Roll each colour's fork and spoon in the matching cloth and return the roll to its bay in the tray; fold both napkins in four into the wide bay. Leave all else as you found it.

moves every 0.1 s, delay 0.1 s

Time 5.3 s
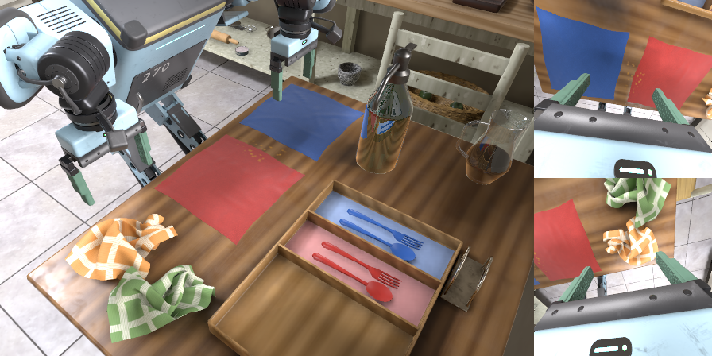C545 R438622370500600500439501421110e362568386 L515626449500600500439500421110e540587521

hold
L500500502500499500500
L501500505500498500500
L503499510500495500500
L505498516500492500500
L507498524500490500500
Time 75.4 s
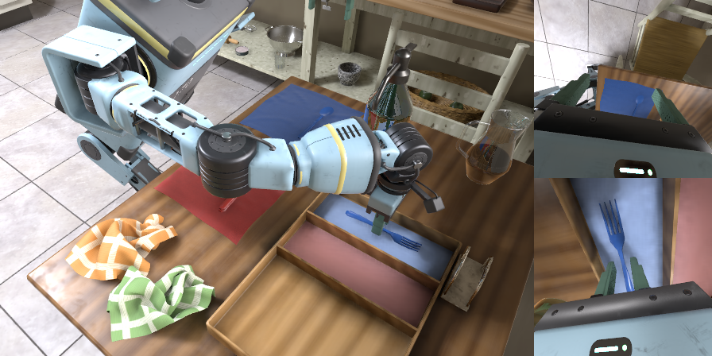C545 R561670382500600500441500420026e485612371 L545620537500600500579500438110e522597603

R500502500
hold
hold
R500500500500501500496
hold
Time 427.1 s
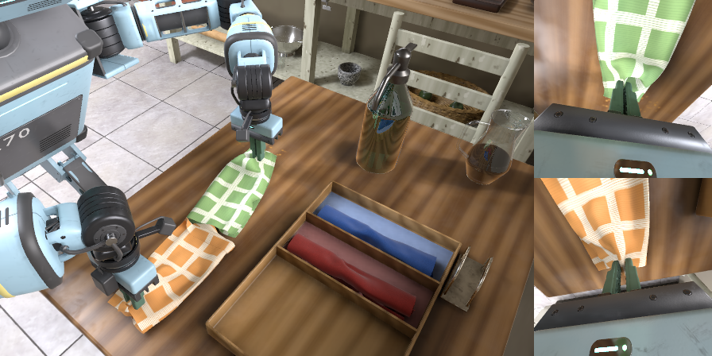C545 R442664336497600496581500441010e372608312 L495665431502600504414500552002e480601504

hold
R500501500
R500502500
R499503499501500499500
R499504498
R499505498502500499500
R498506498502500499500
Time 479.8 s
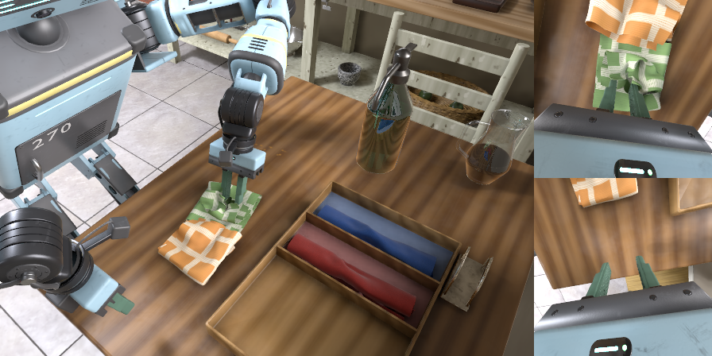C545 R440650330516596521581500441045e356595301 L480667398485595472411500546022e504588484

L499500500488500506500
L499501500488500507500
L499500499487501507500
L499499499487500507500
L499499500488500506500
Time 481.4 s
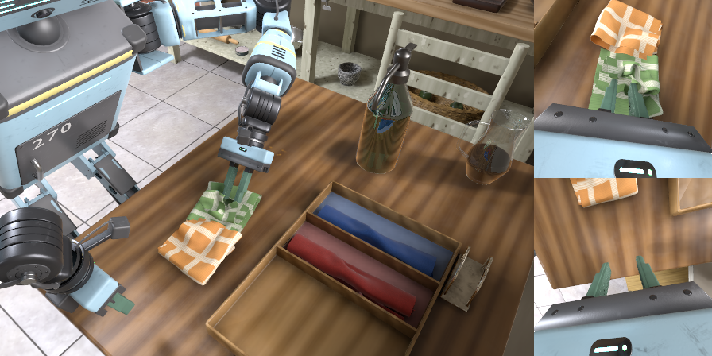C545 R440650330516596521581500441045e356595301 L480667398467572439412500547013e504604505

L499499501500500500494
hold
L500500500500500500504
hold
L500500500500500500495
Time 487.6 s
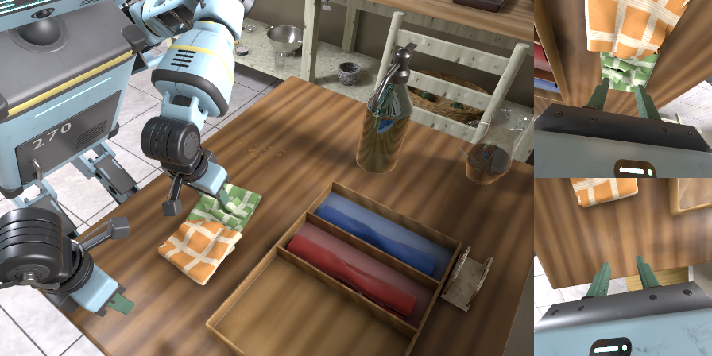C545 R440650330516596521581500441045e356595301 L473651387517594528413500550046e482568440

L509492515487500508500
L509495517487500508500
L510497518487500507500
L508499514491500505500
L503500506496500503500
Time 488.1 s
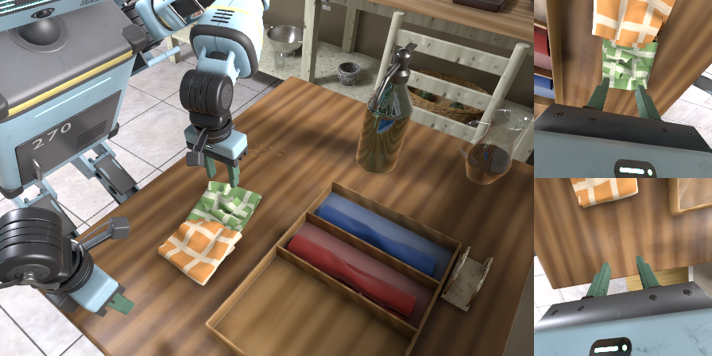C545 R440650330516596521581500441045e356595301 L478647396502600503413500550046e494567465

hold
hold
hold
L501500501500501500500
L501501502500503500500
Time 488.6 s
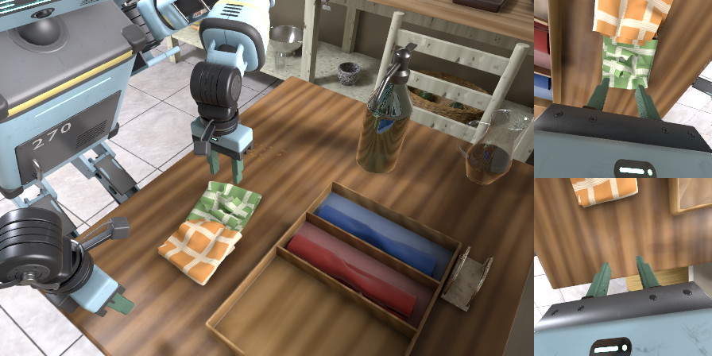C545 R440650330516596521581500441045e356595301 L479647397500600500413500550046e495568469

L501502503500506500500
L500502505500510500500
L500502507501513500500
L501503508501515500500e507511508
L502503508500517500500e508514509
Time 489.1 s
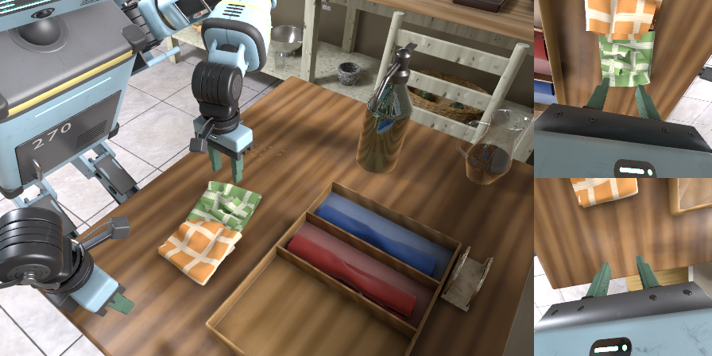C545 R440650330516596521581500441045e356595301 L479648399500600500422500562046e496569471

L502503508500518500500
L502503509500518500500
L502504509500517500500
L502504509500517500500
L501503508500518500497
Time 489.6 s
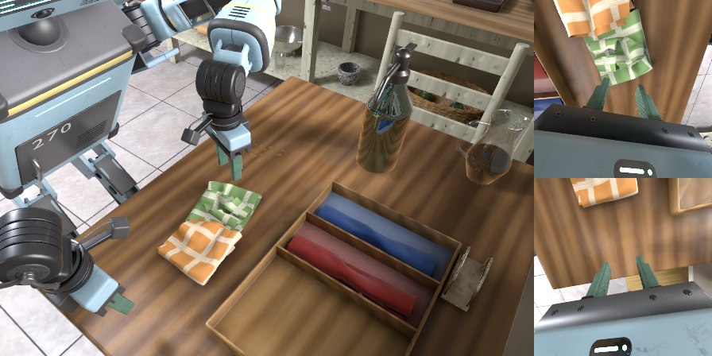C545 R440650330516596521581500441045e356595301 L480650404500600500447500585046e500575476

L501504508500518500500
L501505508500517500500
L500505507500517500500
L499506506500518500500
L499507505500518500500
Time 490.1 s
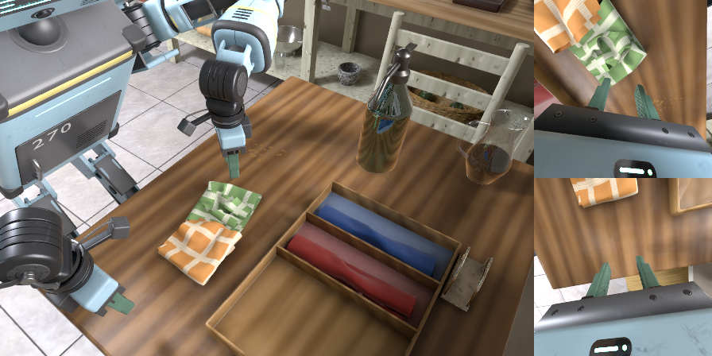C545 R440650330516596521581500441045e356595301 L481652409500600500478500598043e501578481

L499508504500517500500e501503502
L498508504500517500500
L498507504500518500500
L498508505500517500500
L499508505500516500500
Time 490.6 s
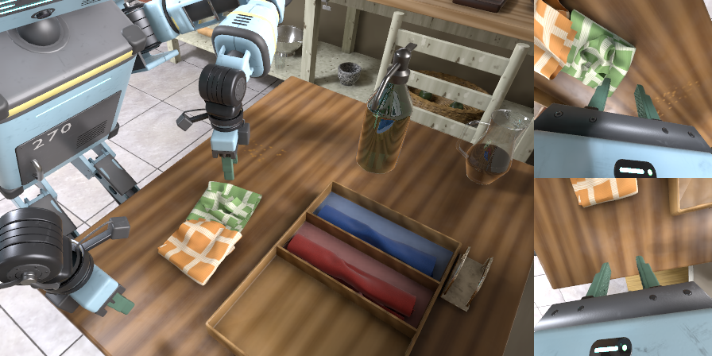C545 R440650330516596521581500441045e356595301 L480656411500600500513500599043e502581482

L499506503500514500500
L499504502500511500500
L499503502500507500500
L500502502500504500500
hold
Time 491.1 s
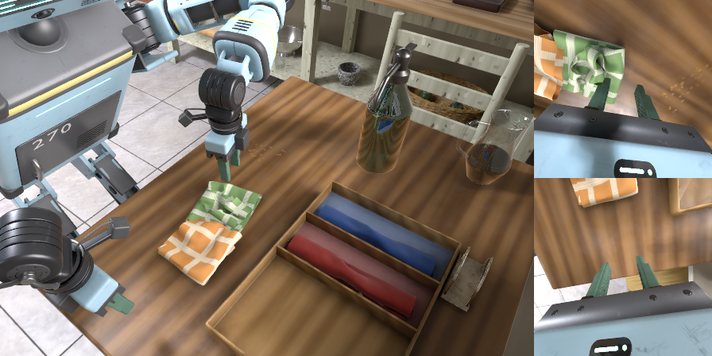C545 R440650330516596521581500441045e356595301 L479659413500600500535500593043e503583483

hold
hold
L500501499
L500502499
L500504500499500500500
L500505500
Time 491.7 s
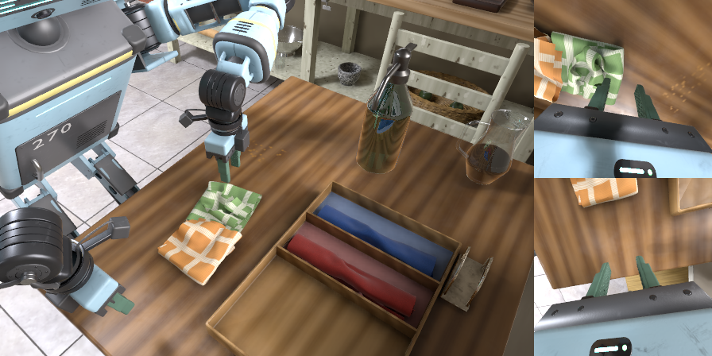C545 R440650330516596521581500441045e356595301 L479660413500600500537500593043e503584483

L500507501499500501500
L500508500498500501500
L500509500498500501500e501503503
L500510500498500501500e501502503
L500510500497500501500
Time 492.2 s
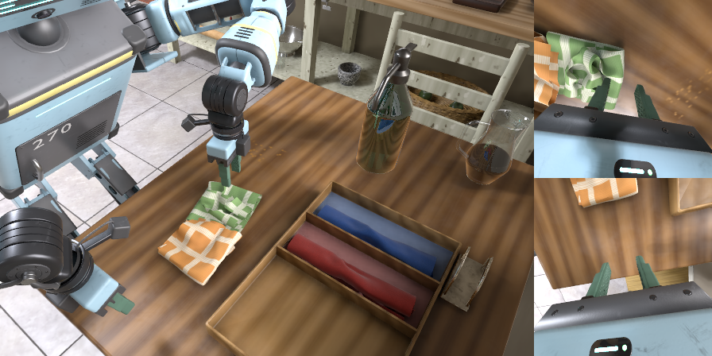C545 R440650330516596521581500441045e356595301 L479664413498600497537504593043e504586485

L499509499
L498507497499500501500
L497505494
L498504493
L498504494
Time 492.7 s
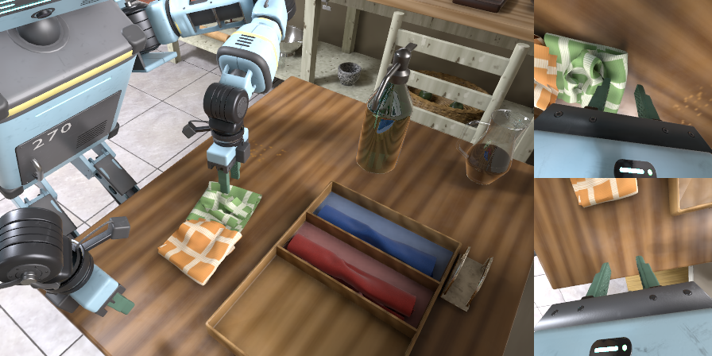C545 R440650330516596521581500441045e356595301 L478668411497600494537507593043e504588484

L499505496
L500505499
L500504500
hold
L500501500
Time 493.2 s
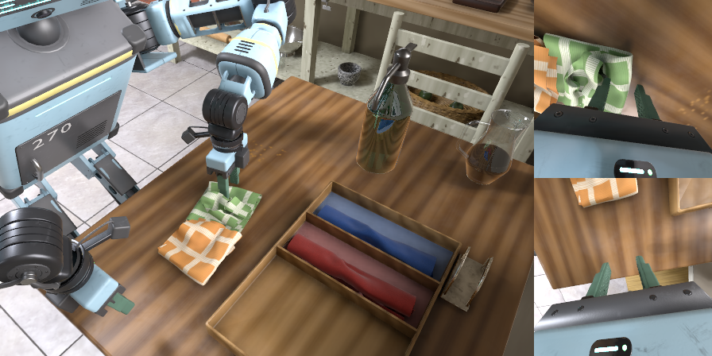C545 R440650330516596521581500441045e356595301 L478671410497600494537507593043e505590482

hold
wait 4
L500502500
L500503500
L500503500
L500503500
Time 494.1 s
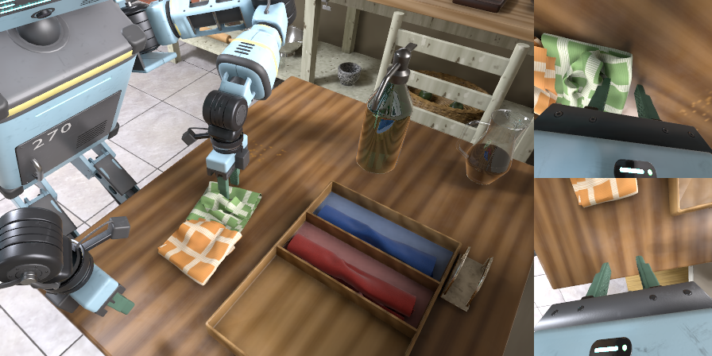C545 R440650330516596521581500441045e356595301 L478672410497600494537507593043e505590481

L500503500
L499503499500500500496
hold
L499503498499500500494
L499503497
L498502496500500500495
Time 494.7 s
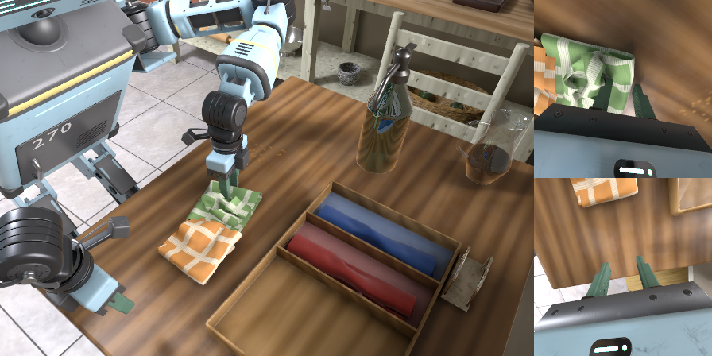C545 R440650331516596521581500441045e356595301 L478672410498600494537506593035e505590481

hold
L499502498499500501493
L499503498
L499503498500500500495
hold
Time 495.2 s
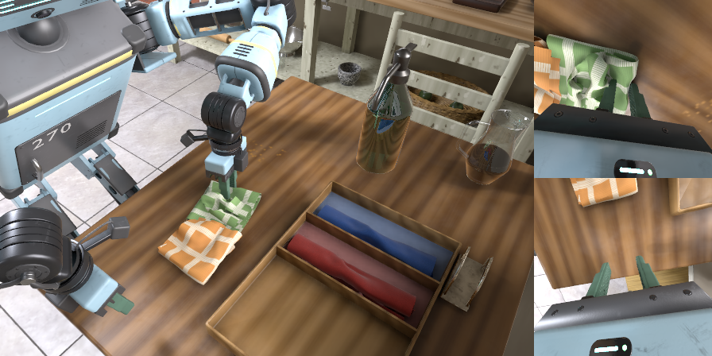C545 R440650330516596521581500441045e356595301 L478672408497600493537507593023e505591480

L499503499501500500494
L499503499
L499503498500500500495
L499503498
L499503499500500500497
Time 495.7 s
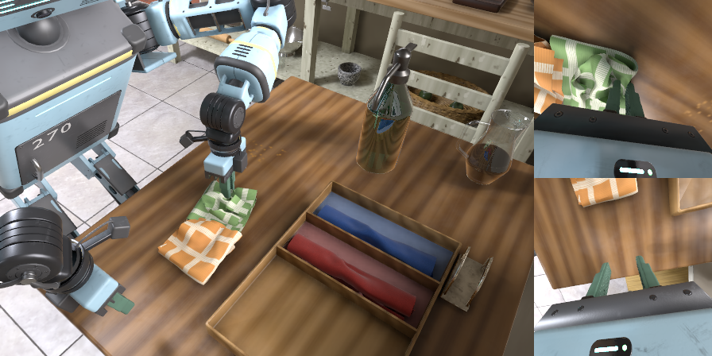C545 R440650330516596521581500441045e356595301 L477672407497600493537507593010e505590479

L499503499
L499503498
L499502498
hold
L499503499
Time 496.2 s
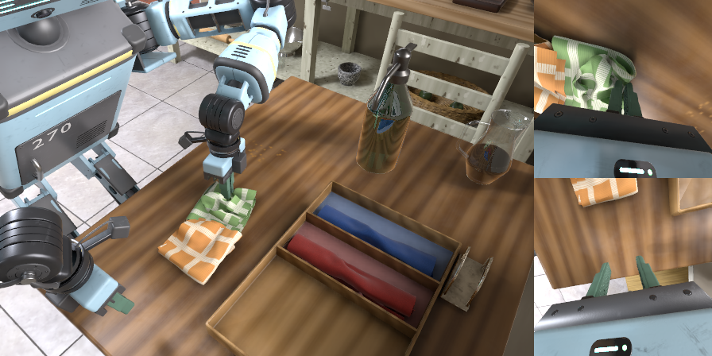C545 R440650330516596521581500441045e356595301 L477672407498600493537507593005e505590478

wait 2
L500502500
L499500499
L499496499
L499493498500500500495
L499489498
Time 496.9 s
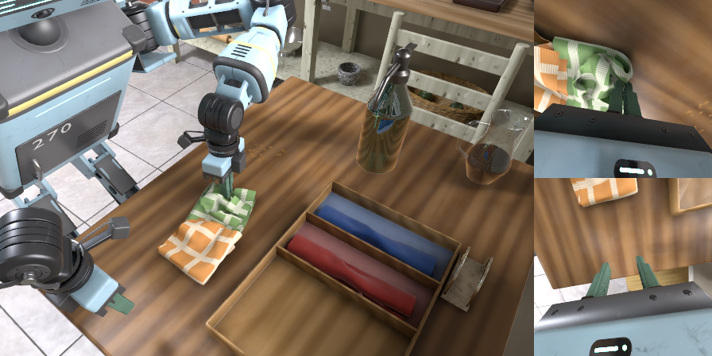C545 R440650330516596521581500441045e356595301 L477670406497600493537507593004e505590478

L499486498501500500500
L499485497
L498485496
L497486496501501500500
L497486494502501500500
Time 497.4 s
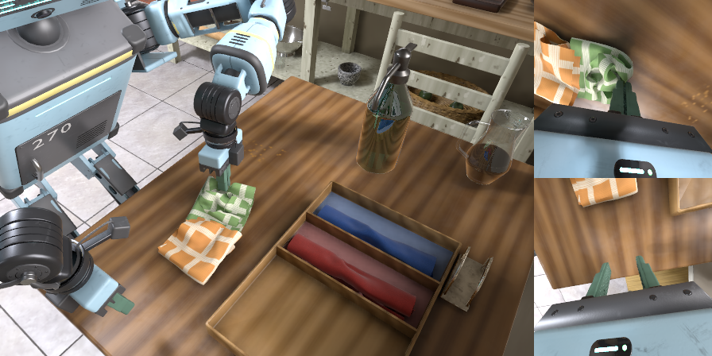C545 R440650330516596521581500441045e356595301 L476663405498600494537506593002e504587477

L497487493503501499500
L497487493503502499500
L497487493502502499500
L496487493502501499500e495489490
L496487493502501499500
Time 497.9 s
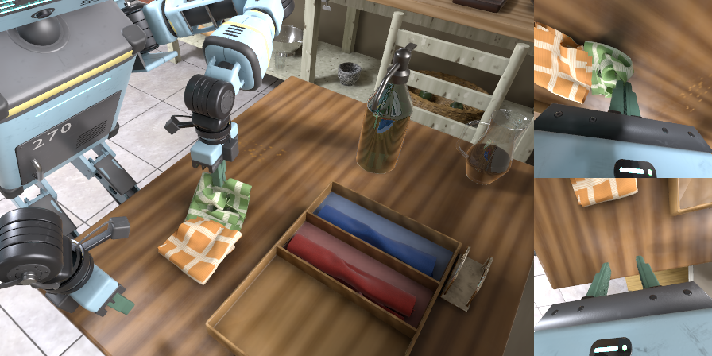C545 R440650330516596521581500441045e356595301 L474656401499600499540502592002e502583472

L496488493
L496488492501501500500
L496489492
L496491493500501500500
L497492495
